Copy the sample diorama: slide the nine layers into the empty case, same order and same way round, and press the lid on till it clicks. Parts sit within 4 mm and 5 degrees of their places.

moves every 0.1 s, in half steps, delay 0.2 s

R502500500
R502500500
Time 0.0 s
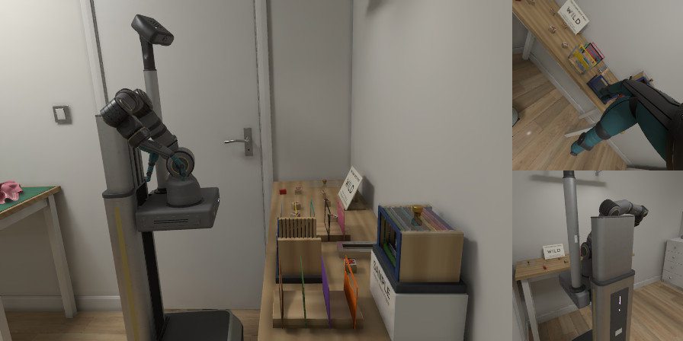C514 R434564487500600500600500500081t513490603i520589604m505590605e397515561

Ri501500500
Rm501500500
Ri502500500m502500500
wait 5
B500497500
B499490499
B498480498
B497470496
B497460495
B496452495
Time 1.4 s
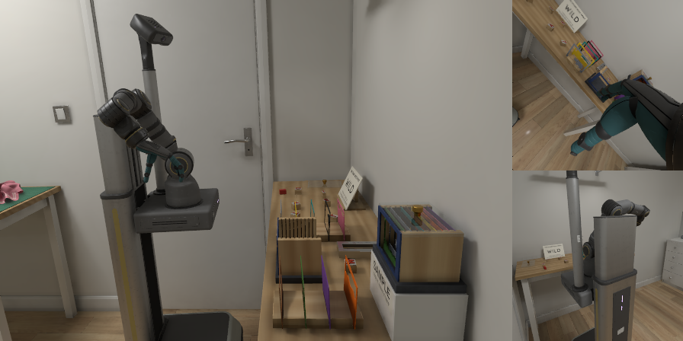C514 R433564482500600500600500500081t513490603i520589604m505590605e396515557

B496445494
B495439493
B494433493
B494430493
B494428492
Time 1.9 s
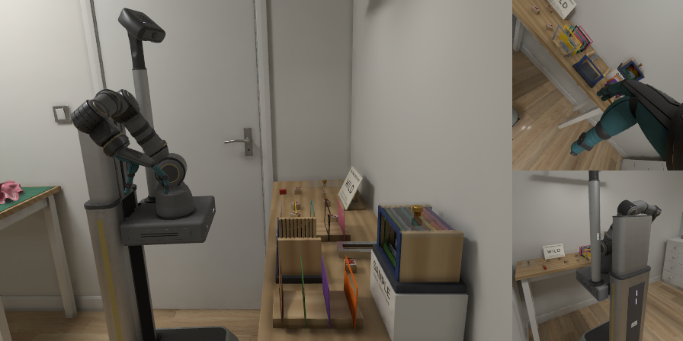C514 R429564454500600500600500498081t513490603i520589604m505590605e394515532

B494428492
B494429492
B494433492
B494437493
B495443494
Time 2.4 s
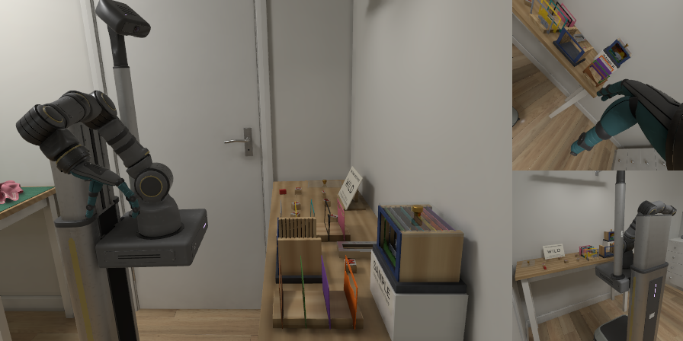C514 R422564416500600500600500495081t513490603i520589604m505590605e389515496

B496450495
B497458495
B497467496
B498477497
B499488499
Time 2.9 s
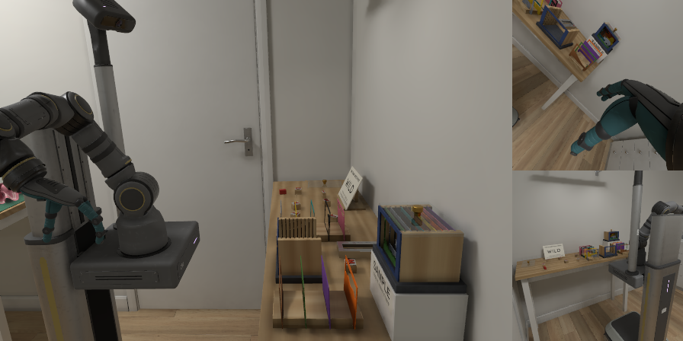C514 R417564389500600500600500493081t513490603i520589604m505590605e385515468

hold
hold
hold
hold
hold
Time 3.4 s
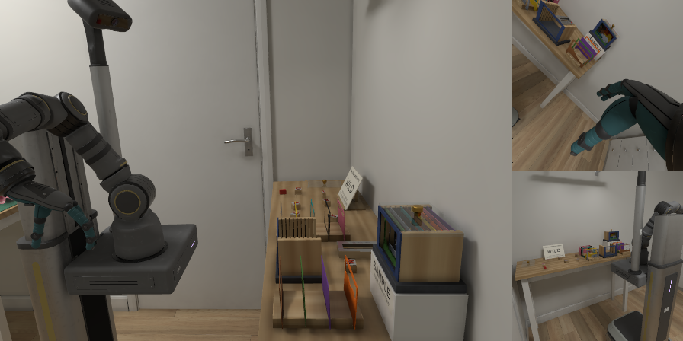C514 R416564385500600500600500493081t513490603i520589604m505590605e384515462

R502510500e500510500
R502526500e500526500
R502544500e500544500
R502554500e500554500
R504554500e500556500
R504540500e500544500
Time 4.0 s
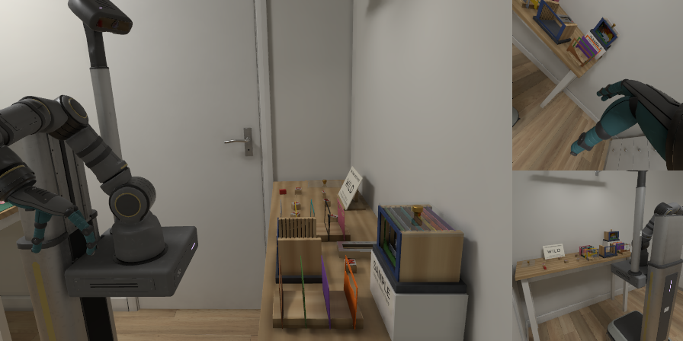C514 R416567385500600500600500493081t513490603i520589604m505590605e384518462

hold
hold
hold
hold
R518504505t500502501i500495501m500497500
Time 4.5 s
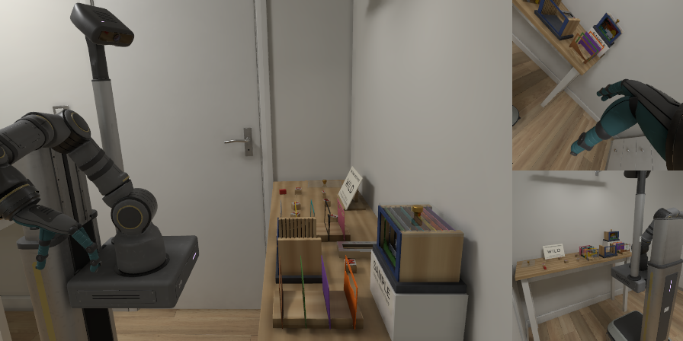C514 R416574385500600500600500493081t513490603i520589604m505590605e384525462

R539506509t500508501i500489501m500492500
R576510518t500512501i500486501m500488500
R610514528500500498500t500512501i500488500m500488500
R639518536i500489500m500488500
R657522540t500506499i500489500m500488500
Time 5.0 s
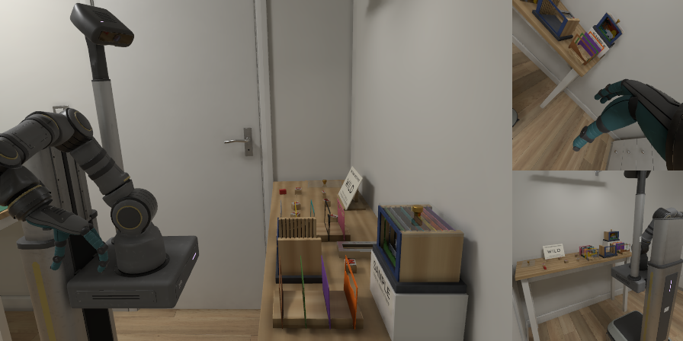C514 R422575387500600500600500493069t513497604i520577606m505580605e385524462

R668522541500500498500t500503498i500489500m500488500
R672524543t500507499i500488500m500488500
R674524545500500496500t500510500i500492500m500488500
R674524545t500511500i500494500m500495500
R674524545t500511500i500496500m500495500
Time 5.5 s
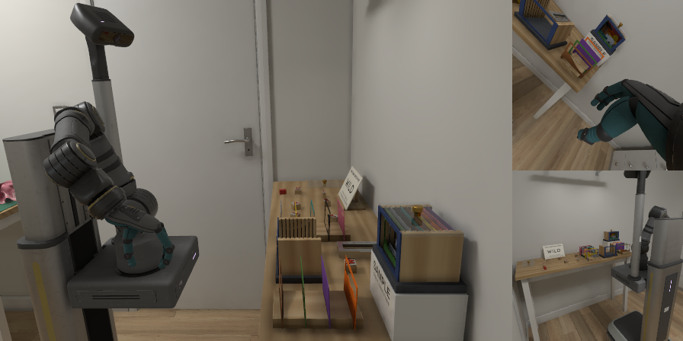C514 R452579394501600500600499492040t513508605i520560606m505562605e393521464

R674524545500500496500t500511500m500497500
R674524545t500505499i500495499m500494499
R674520545t500501500i500499500m500498500e678500549
R674520543498500496500t500501500m500499500e683516556
R676522543t501510498i499497499m500497499e662532546
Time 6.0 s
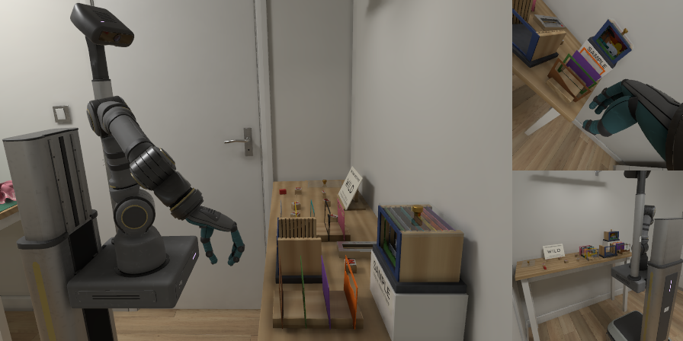C514 R484584402502600501600498493019t513522604i520553605m505554605e411517463

R676526543t500503500i500501500m500501500e643544533
R674528543500500496500e626552523
R666532542e611558516
R651538539500500494500e597558509
R611546530
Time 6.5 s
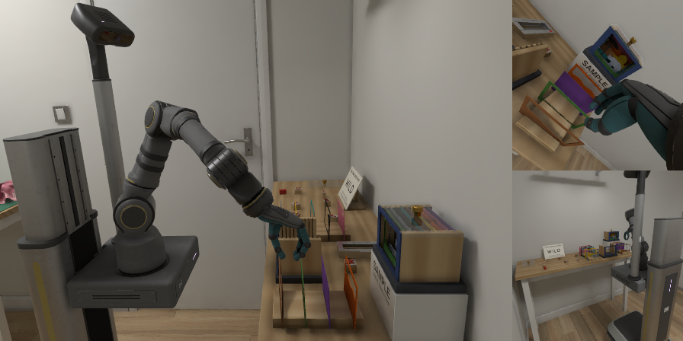C514 R517587410503600500600497492016t513525604i520554605m505554605e443523471

R570548519
R533536508
R514520503
hold
hold
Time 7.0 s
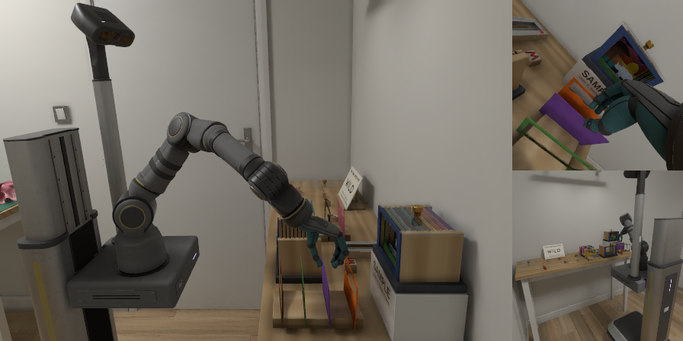C514 R534595415505600500600495492017t513525604i520554605m505555605e456531472

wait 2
R492504501t500504500i500495500m500495500
R486508501500502500500
R486512501t500505500i500494500m500495500
R492514501t500504500i500494500m500495500
R496518500t500504500i500494500m500495500
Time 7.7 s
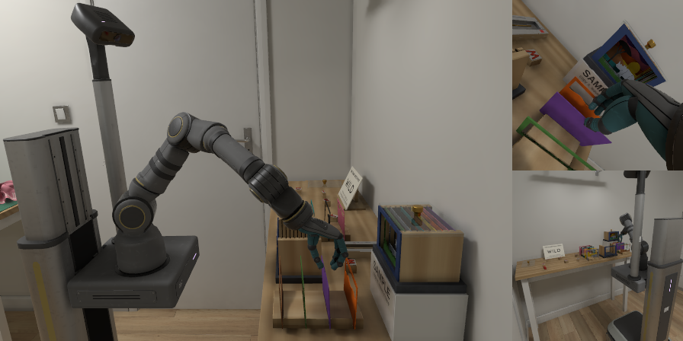C514 R533597415505600500600495492012t513527604i520551606m505551605e456531472

R500518500t500504500i500494500m500495500
R500514500t500504500m500495500
Rt500505500i500497499m500496500
Rt500501499m500500499
Rm500501499
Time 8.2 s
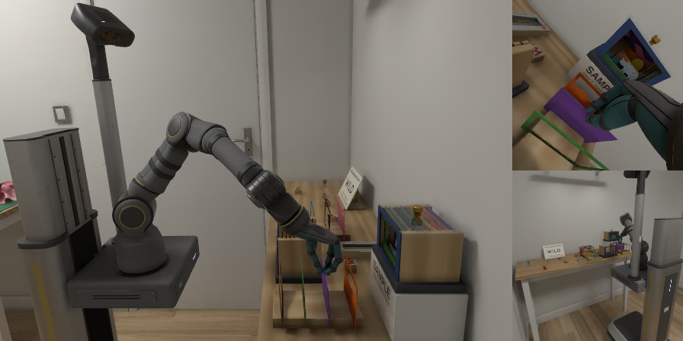C514 R532599415505600500599495492000t513532605i520544606m505545606e456531472

hold
R500498500
R500488500
R500474500
R500452498
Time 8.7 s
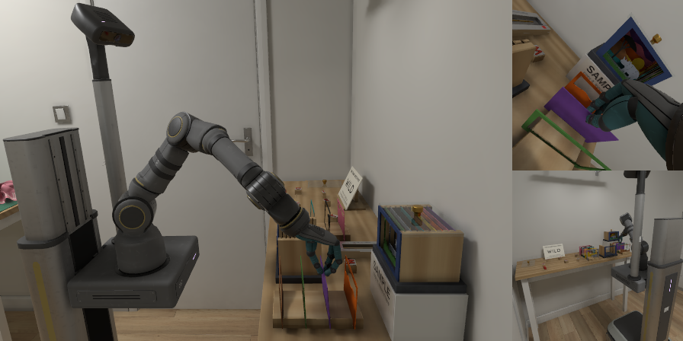C514 R532600415505600500599495491000t513532604i520543606m505545605e456531472

R500436498
R500428498
R500432500
R500446498m500499500
R500464500e498500506
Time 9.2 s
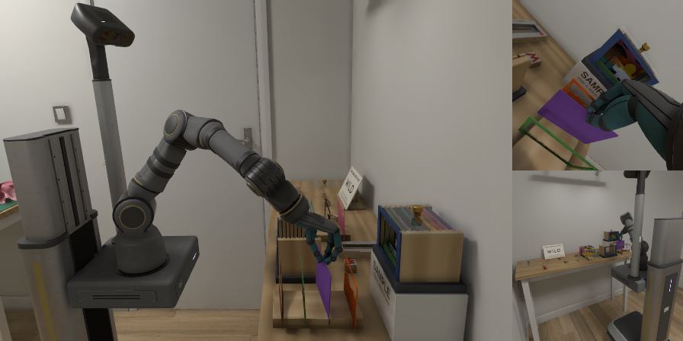C514 R532592415505600500599495492000t513532604i520543605m505545605e454529472

Re502502506
hold
hold
hold
hold
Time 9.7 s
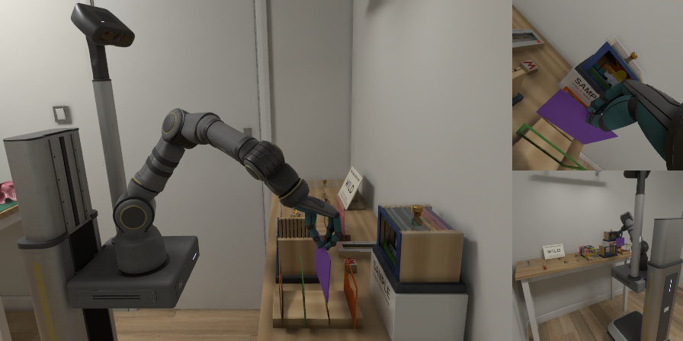C514 R532585415505600500600495492000t513532604i520543605m505545605e453528473

R502486500500502500500
R502468500498506500500
R500434506496510500500
R502410520494514500500
R504412558496514500500
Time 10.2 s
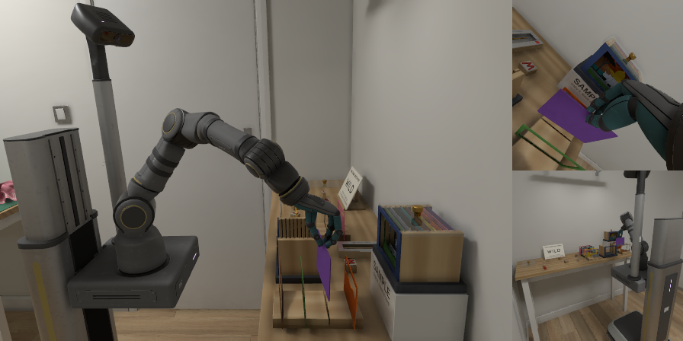C514 R533583415505600499599495491000t513532604i520543605m505545605e453528473

R507430598496512500500e452478558
R512458631e445480566
R513480649e445486570
R514492657e449492570
R514498659e455500572
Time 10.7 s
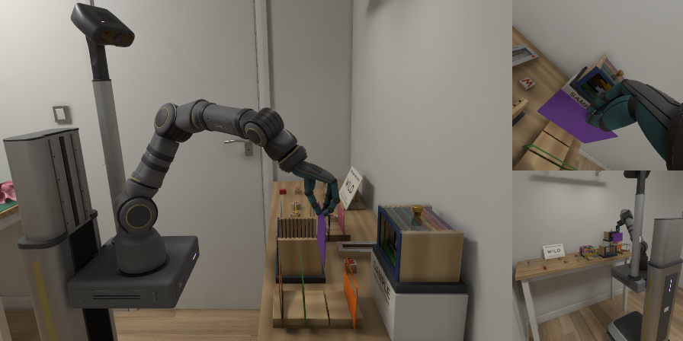C514 R533569427505600496598494483000t513532604i520543605m505545605e446525481

R512498654e463506571
R511502642e471512566
R508510606e480512552
R505520568
R503520534
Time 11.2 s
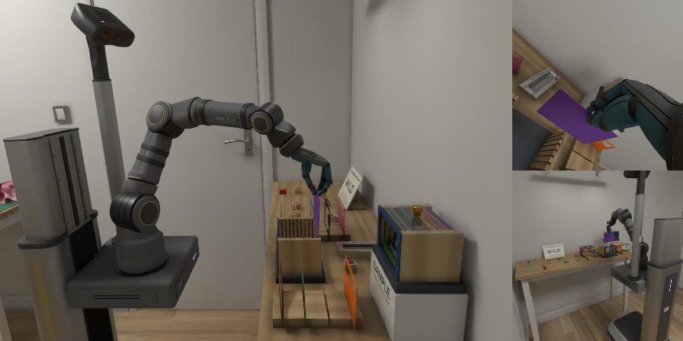C514 R536568456505600496598494482000t513532604i520543605m505545605e437524495

hold
hold
hold
hold
hold
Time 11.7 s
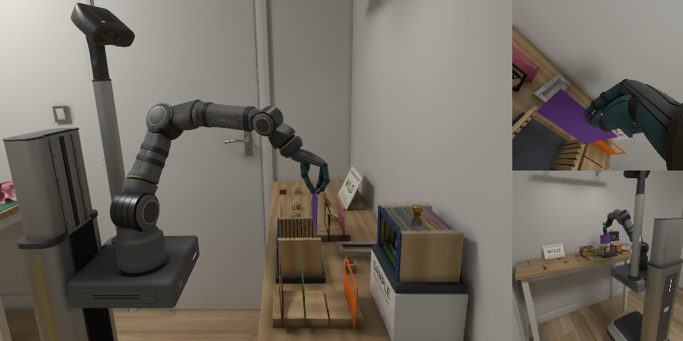C514 R537571465505600496598494482000t513532604i520543605m505545605e436526499

hold
R502500498
hold
hold
hold
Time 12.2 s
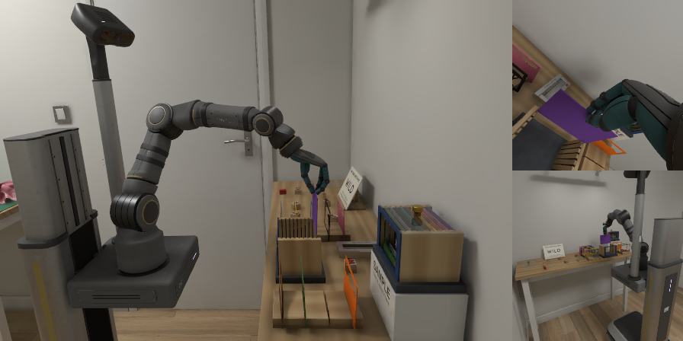C514 R537571465505600496598494483000t513532604i520543605m505545605e436526499

R502502498
R504506498
R504510498
R502510498
R502510498
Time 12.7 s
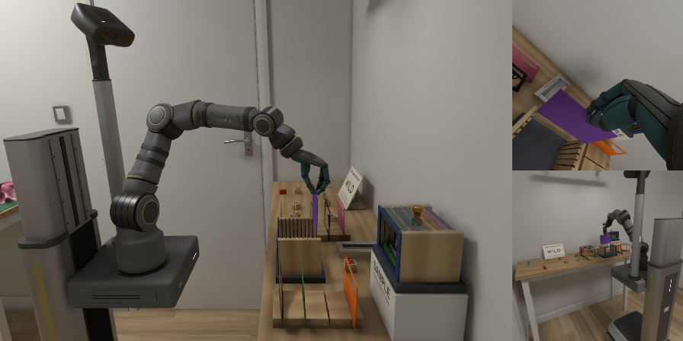C514 R537571465505600496598494483000t513532604i520543605m505545605e436526499

R500510498
hold
hold
hold
hold
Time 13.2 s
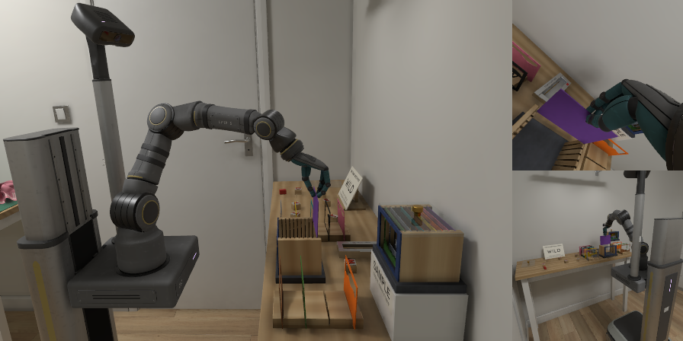C514 R537573465505600496598494482000t513532604i520543605m505545605e437526499

R500512500
R500528500500500498500
R500556500
R498580498
R496598498500500496500
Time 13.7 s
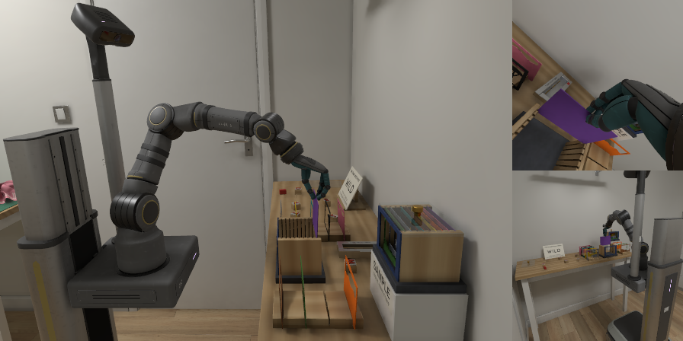C514 R537576465505600496598494483000t513532604i520543605m505545605e436526499

R496604498
R496590498e511502491
R498568498e512502493
R498540498e508502497
Re504500498
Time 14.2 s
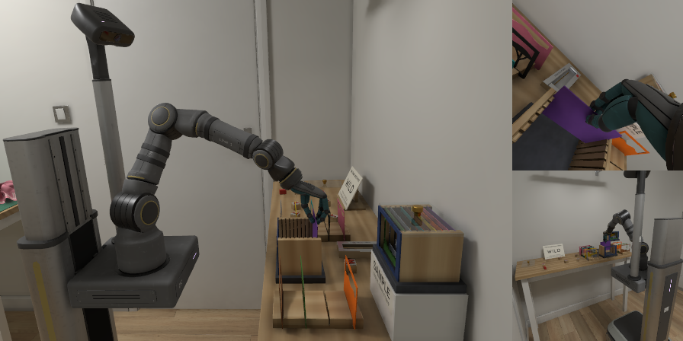C514 R537593465507600496598492483000t513531604i520543605m505544605e438526497

hold
hold
hold
R502486500
R504472504t500501500
R516458525502498500500t500499500i500501500m500501500
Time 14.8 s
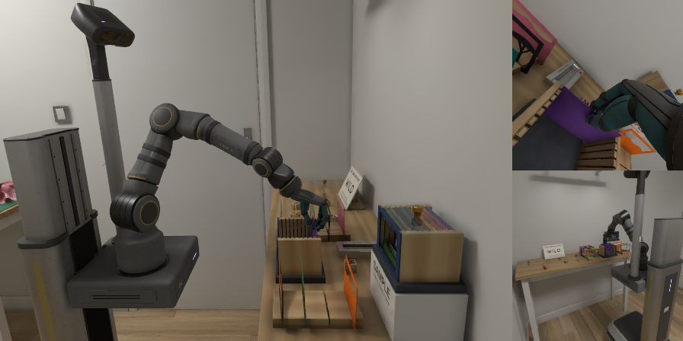C514 R536597465507600496598492483000t513531604i520543605m505544605e439526497

R532454550t500498500i500502500m500502500
R555462584502494500500t500498500i500503500m500503500
R571478611502494502500t501500499i500503500m500503500e538550555
R582492630502492502500t502499499i500508500m500507500e550562556
R585502638502492502500i500510500m500508500e556570552
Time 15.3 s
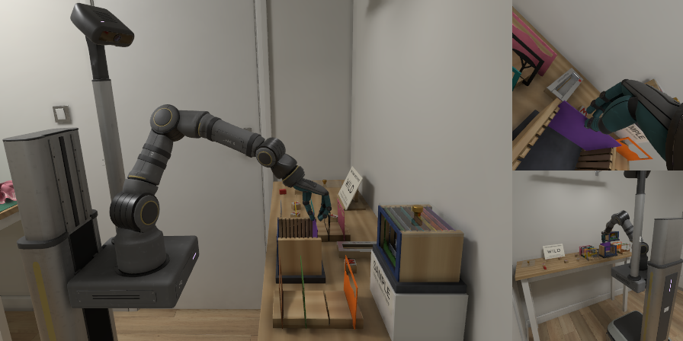C514 R540590471507600496598492484008t511524605i520544605m505546605e439528500

R585504640504490502500t500497500e559572542
R583508640504490502500
R578516630504490502500
R569524617
R550534582502494502500
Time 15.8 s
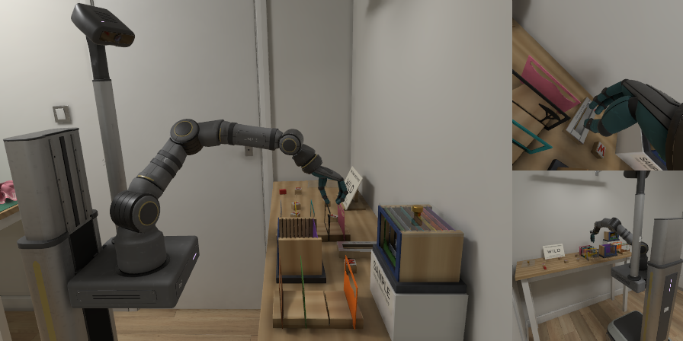C514 R556589496506600498599494489018t513524604i520554605m505555605e449540510

R530538550
R514530521
hold
hold
hold
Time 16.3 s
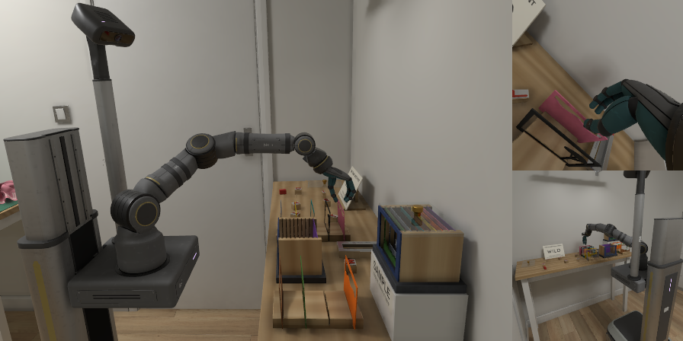C514 R565595512504600499600496492019t513524604i520555605m505555605e458551511

hold
hold
R500508498t500504500i500496500m500496500
R498516500500502500500
R498522500t500504500i500496500m500495500
R500522500t500504500i500495500m500495500
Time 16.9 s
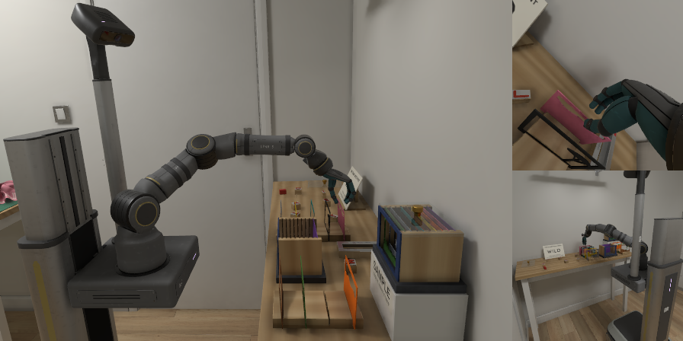C514 R565596512505600499600495493018t513524604i520554605m505554605e458551511

R500516498t500504500i500495500m500495500
Ri500495500m500495500
Rt500504500i500495500m500495500
Rt500504500i500495500m500495500
Rt500504500
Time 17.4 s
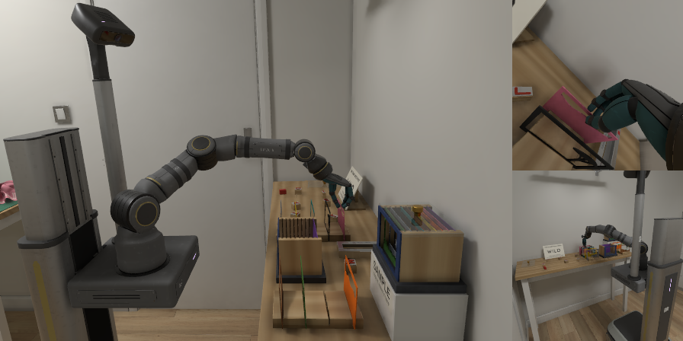C514 R565600513505600499600495492004t513530604i520547605m505547605e458552512

R500496498t500501500i499499500m500500499
R500488498
R500474498
R500452498i500500499
R500434498m500499500
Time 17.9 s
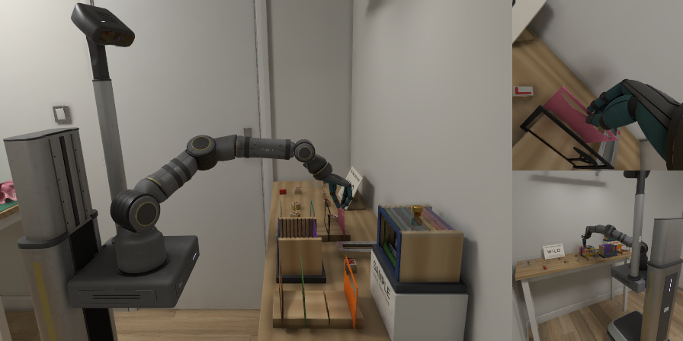C514 R565600513505600499600495492000t513532605i520544606m506544605e458552512

R500428496
R500430496
R500446498
R500464498
R500480498t500501499
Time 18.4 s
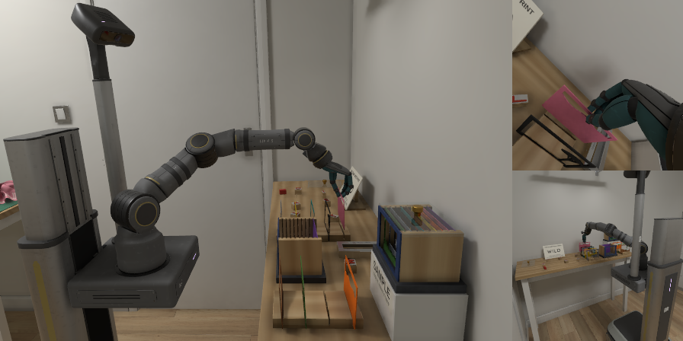C514 R565589513505600499600495492000t513532605i520545605m506544605e458549510

hold
hold
hold
hold
R500484498e502504500
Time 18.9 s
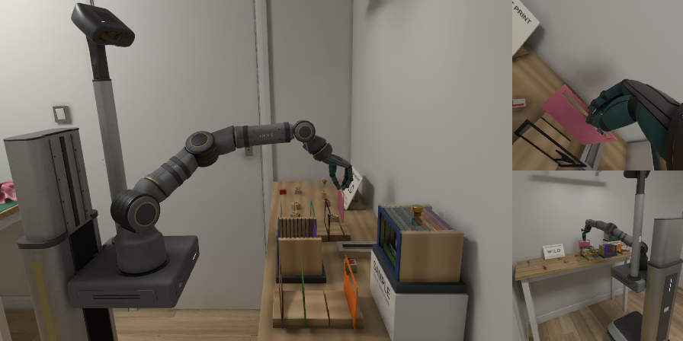C514 R565585512505600499600495492000t513532604i520545605m506544605e459549508

R500464496498498500500
R493430488496498500500
R484404473492496501500
R459410437
R436434401
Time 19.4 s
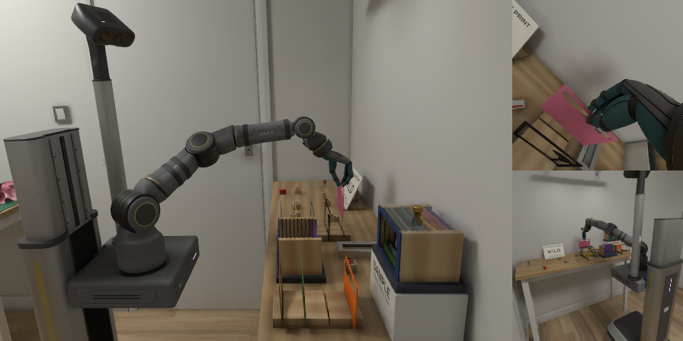C514 R565581512505600498600495492000t513532604i520545605m506544605e459548508

R416466372498500502500e415420494
R407488359e411420487
R403498353e414426472
R403502353e419430460
R405504357e424438450
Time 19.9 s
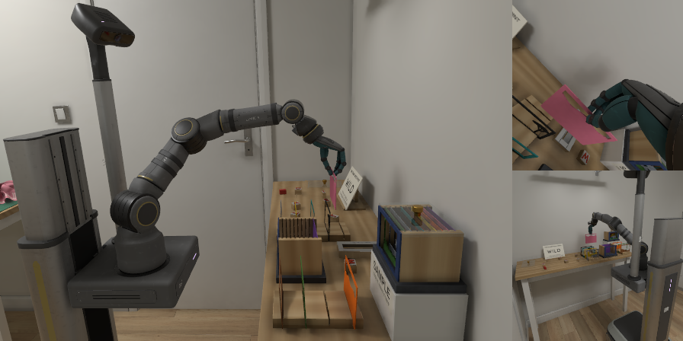C514 R554568495505600496600495494000t513532604i520545605m506544605e449536505

R412506366e434446447
R432516397e453462455
R455524431
R475524464
hold
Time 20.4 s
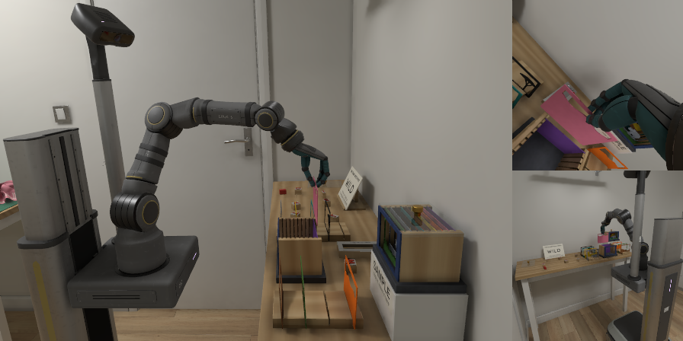C514 R537569469505600496600495494000t513532604i520545605m506544605e435524497

hold
hold
hold
R504502498498498500500
R506504500
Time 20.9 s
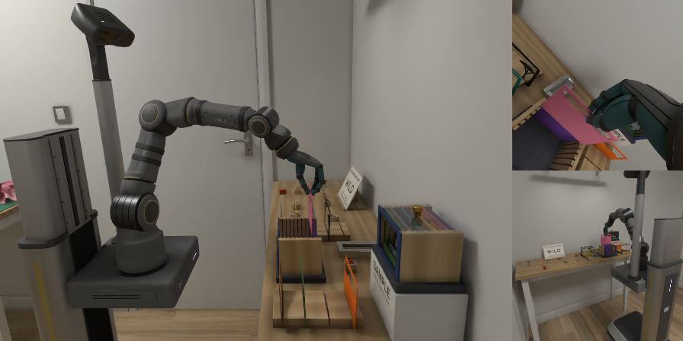C514 R533572465504600495600496494000t513532604i520545605m506544605e433523495

R506506500
R504506500
R502506498
R502508498
R500510498
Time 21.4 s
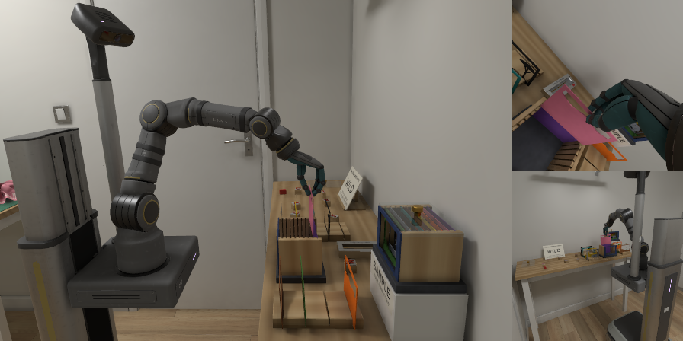C514 R534573465504600494600496494000t513532604i520545605m506544605e433523495

R500510498
hold
hold
hold
hold
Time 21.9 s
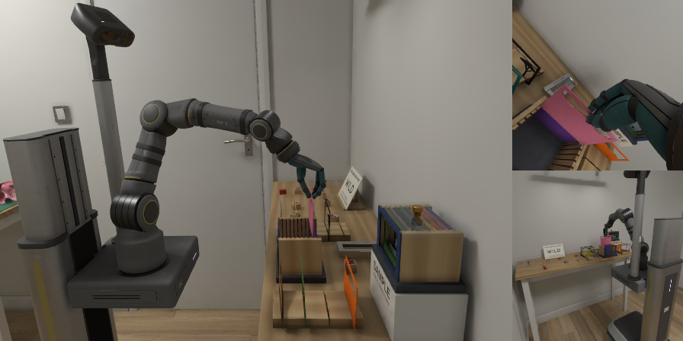C514 R534574465504600494600496494000t513532604i520545605m506544605e433523494

R500510500
R500524500
R500550500
R500572498500500498500
R498590498
R498594498
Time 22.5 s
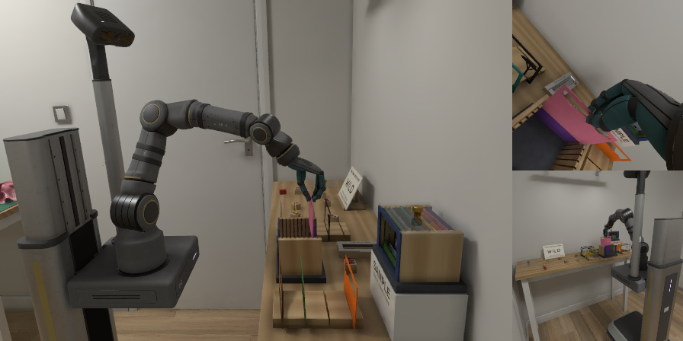C514 R534577465504600494600496495000t513532604i520545605m506544605e433523494

R498580498500500498500
R498560498
R498536498500500498500
hold
hold
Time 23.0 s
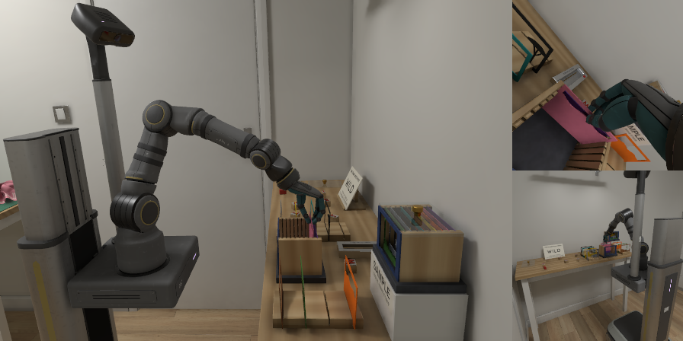C514 R534593465505600494600495495000t513532604i520545605m506544605e436523493

hold
hold
R502482498e497502508
R503468490t500501500
R512462453502500500500t500499500i500501500m500501500
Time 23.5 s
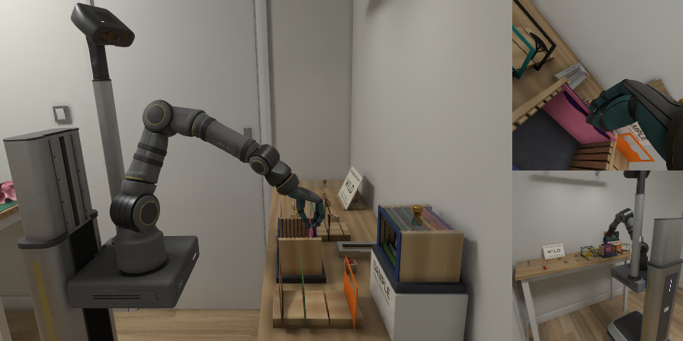C514 R534595465506600494600494495000t513532604i520545605m506544605e436523492

R523468408t500498500i500502500m500502500
R532480363504502500500t500498500i500503500m500503500e567514453
R540490339504502500500t499499499i500503500m500503500e588528445
R543498326506502500500t500494500i500508500m500509500e601542436
R543504322506502500500t500495500
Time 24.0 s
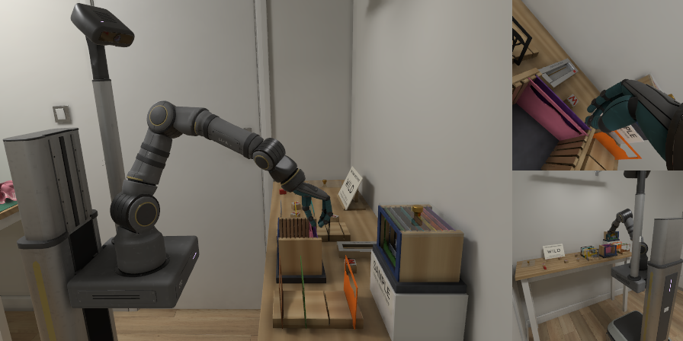C514 R537590452505600495600494494005t513529604i520547605m506546605e440524489

R539512327506502500500
R536520339
R525532380
R516540425i500501500
R507534465502500498500
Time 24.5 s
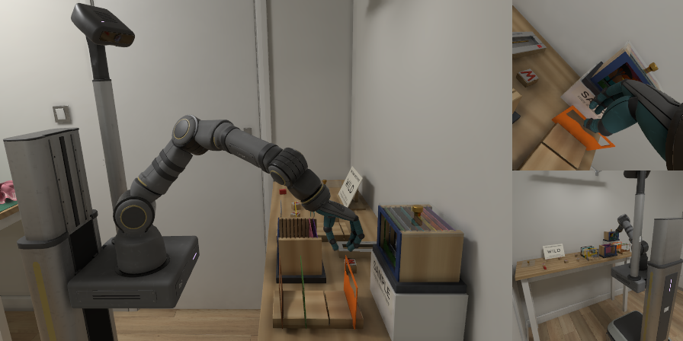C514 R545591420505600499600495493018t513524604i520554605m506555605e459533475

R503520486
hold
hold
hold
hold
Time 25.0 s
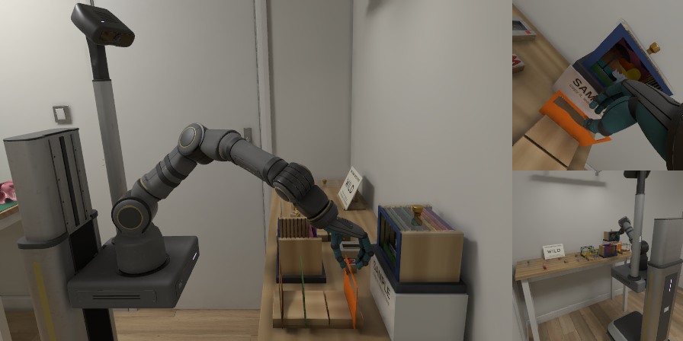C514 R546596414505600500600495493018t513524604i520555605m506555605e464538468

hold
hold
R500500502
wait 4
R502508498500502500500t500504500i500496500m500495500
R502518496
R502524496t500504500i500496500m500495500
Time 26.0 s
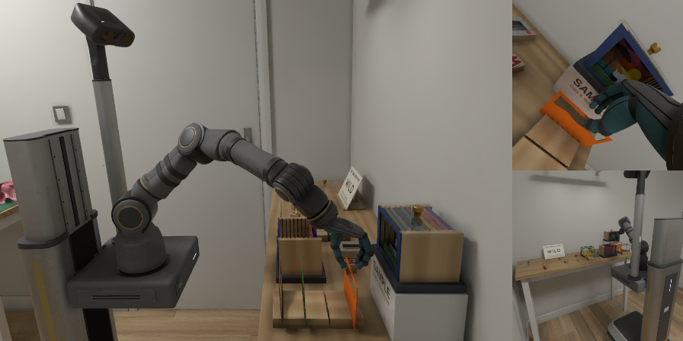C514 R546596414505600500600495493018t513524604i520555605m506555605e463538468

R502522498t500504500i500496500m500495500
R502516500t500504500i500496500m500495500
R500508500t500504500i500496500m500495500
Rt500504500i500495500m500495500
Rt500504500i500495500m500496500
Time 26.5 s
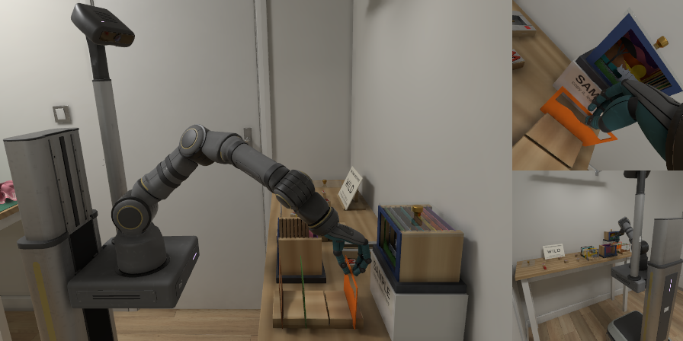C514 R547600414505600500600495492005t513530604i520548605m506547605e464539468

Rt500501500i500495500m500499500
R500498500i500501499m499499499
R500488500i499502500
R500474500
R500452500e496496506
